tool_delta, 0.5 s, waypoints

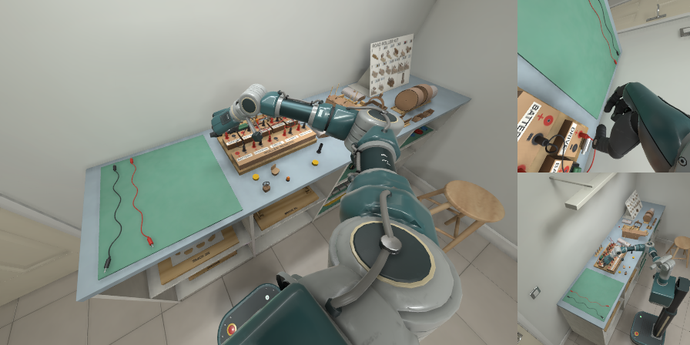R -132 441 542, -12 82 56, -95 8 -32, 12, tips 17 28 107, 18 66 108, 6 43 74, -10 41 65, -22 39 59. Base. Head -36 52. Camera 1396, 0 79 62, 100 0 0

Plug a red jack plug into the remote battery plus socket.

R588658424496552482500t500500500i500500500m500500500r500499501l500500500 B500500500 E500500
